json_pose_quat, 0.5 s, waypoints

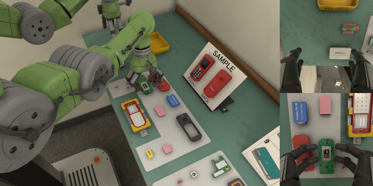R 450 97 16, 0 -21 -98, -100 0 0, 41, tips 18 -28 131, 18 28 131, -18 29 131, -18 -28 130. L 418 365 105, 0 0 -100, 0 -100 0, 126, tips 18 74 147, 18 -74 147, -18 -74 147, -18 74 147. Base. Camera 234 -349 605, 24 57 -79, 91 -41 -1
{"right": {"position": [0.450, 0.097, 0.016], "rotation": [0.076, 0.705, -0.702, 0.074], "gripper": 0.041, "thumb": [0.018, -0.028, 0.131], "index": [0.018, 0.028, 0.131], "middle": [-0.018, 0.029, 0.131], "ring": [-0.018, -0.028, 0.130]}, "left": {"position": [0.418, 0.365, 0.105], "rotation": [0.000, 1.000, 0.000, -0.001], "gripper": 0.126, "thumb": [0.018, 0.074, 0.147], "index": [0.018, -0.074, 0.147], "middle": [-0.018, -0.074, 0.147], "ring": [-0.018, 0.074, 0.147]}, "base": [0.000, 0.000, 0.000]}

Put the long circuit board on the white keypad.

{"right": {"position": [0.450, 0.097, 0.010], "rotation": [0.071, 0.705, -0.702, 0.073], "middle": [-0.018, 0.029, 0.130], "ring": [-0.018, -0.029, 0.130]}, "left": {"position": [0.419, 0.365, 0.105]}}
